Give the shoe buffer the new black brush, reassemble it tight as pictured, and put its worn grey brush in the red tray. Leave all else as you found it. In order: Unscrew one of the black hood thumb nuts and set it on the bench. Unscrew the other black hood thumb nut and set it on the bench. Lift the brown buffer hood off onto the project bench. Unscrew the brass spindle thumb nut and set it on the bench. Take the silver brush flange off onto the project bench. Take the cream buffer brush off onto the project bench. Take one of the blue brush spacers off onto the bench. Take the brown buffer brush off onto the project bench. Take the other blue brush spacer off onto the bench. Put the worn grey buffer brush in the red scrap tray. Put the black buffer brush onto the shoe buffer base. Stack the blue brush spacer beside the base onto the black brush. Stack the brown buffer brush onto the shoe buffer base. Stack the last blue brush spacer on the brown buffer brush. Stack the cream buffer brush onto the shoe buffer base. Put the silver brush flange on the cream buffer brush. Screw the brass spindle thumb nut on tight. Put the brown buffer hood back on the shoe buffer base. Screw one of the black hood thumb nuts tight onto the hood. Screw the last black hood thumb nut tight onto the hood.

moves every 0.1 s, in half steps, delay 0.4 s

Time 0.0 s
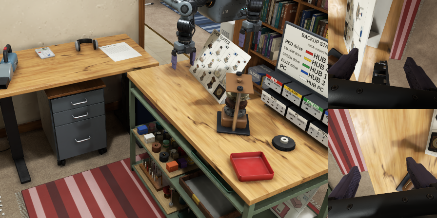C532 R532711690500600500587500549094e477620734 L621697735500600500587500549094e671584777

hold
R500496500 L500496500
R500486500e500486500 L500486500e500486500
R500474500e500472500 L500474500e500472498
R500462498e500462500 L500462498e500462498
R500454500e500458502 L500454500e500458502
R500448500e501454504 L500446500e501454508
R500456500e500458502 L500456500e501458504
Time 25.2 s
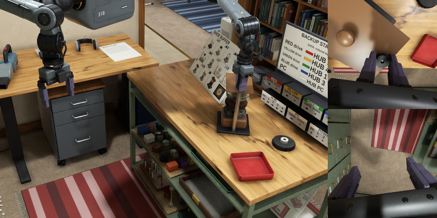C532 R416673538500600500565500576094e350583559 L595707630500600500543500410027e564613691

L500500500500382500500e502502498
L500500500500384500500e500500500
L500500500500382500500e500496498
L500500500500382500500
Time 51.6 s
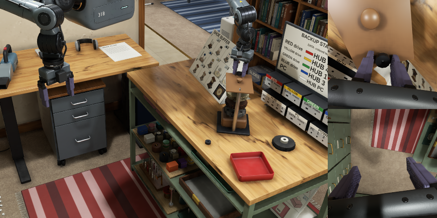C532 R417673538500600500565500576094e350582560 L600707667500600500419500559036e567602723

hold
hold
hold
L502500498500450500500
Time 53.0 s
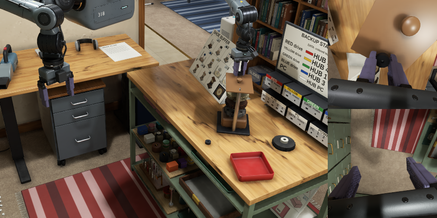C532 R416673538500600500565500576094e350582559 L599707667500600500408500461027e567607725

L504498499500380498500
L504498499500380500500e502508500
L504498499500380500500e503494495
L504498499500382500500
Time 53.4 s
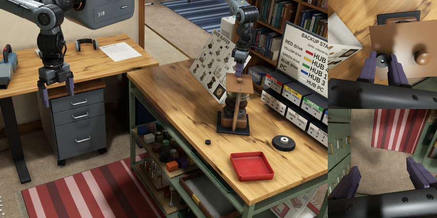C532 R416673538500600500565500576094e350582559 L599707667499600500473500404027e567611726

L504498499502382500500e498498498
L504498501502380500500e501496496
L504500501500380500500
L502498502500380500500e502500500
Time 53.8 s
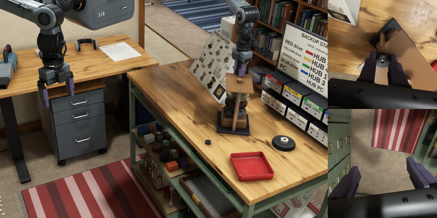C532 R416673538500600500565500576094e350582560 L599707667499600500559500419026e566613726

L502498502502380500500
L502498500500382500500e500500500
L502498500500382500500e502498498
L502498500500382500500
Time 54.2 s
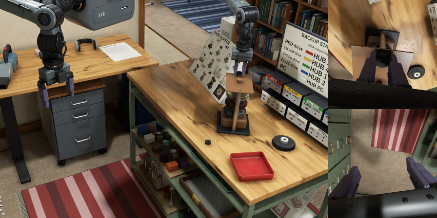C532 R416673538500600500565500576094e350583560 L599707666500600500600500495026e566613727

L500498500500386500510e500508500
L500498500500408500500
L500498500500434500500
L500500500500464500500
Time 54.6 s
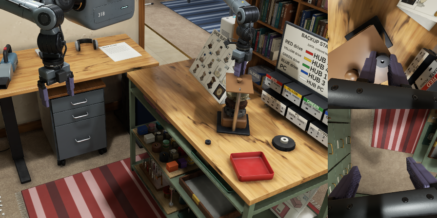C532 R416673538500600500565500576094e350582560 L600707667500600500565500576026e566613726

hold
L500500500
hold
hold
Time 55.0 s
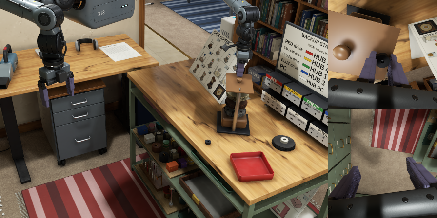C532 R417673538500600500565500576094e350582559 L600707667500600500501500600026e566615727

hold
L500500500500550500500
L500500500500600500500
L500500500500616500500e502484498
L500500500500616500500
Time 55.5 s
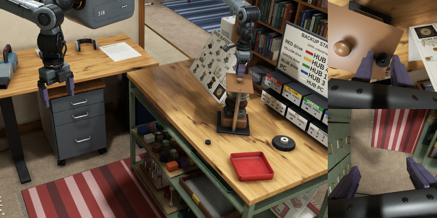C532 R417673538500600500565500576094e350582559 L600707667500600500496500600036e566615727

L500498502500616500500
L500498500500618500500e501482496
L500502500500618500500
L500500498500618500500
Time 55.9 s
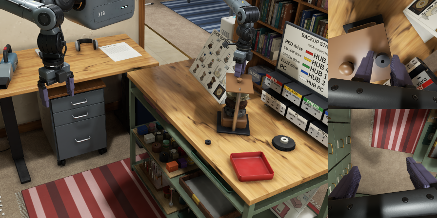C532 R417673538500600500565500576094e350582559 L600707667500600500562500578036e566613726

L498500500500618500500e501478494
L500500500500618500500
L500500500500618500500
L500500500500616500500
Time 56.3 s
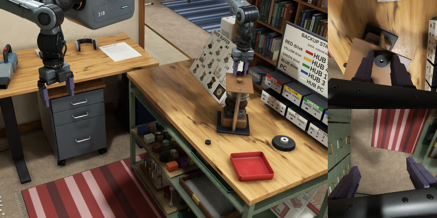C532 R417673538500600500565500576094e350582559 L600707667500600500600500501036e567610726

L500500500500616500500e501480494
L502500500500618500500
L502500500500618500500e500490500
L500500500500618500500
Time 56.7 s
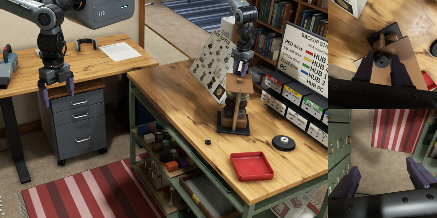C532 R417673538500600500565500576094e350582559 L600707667500600500563500422036e567606724

L498500502500618500500e501500504
L500498498498618500500
L500502502500616500500e500502502
L500500500500616500500
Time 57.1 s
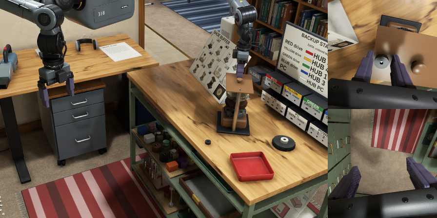C532 R417673538500600500565500576094e350582559 L600707667500600500478500402036e567603722

L500500500500618500500e500504502
L502498498498614500464
L500502502500592500500e499502506
L500500500500566500500
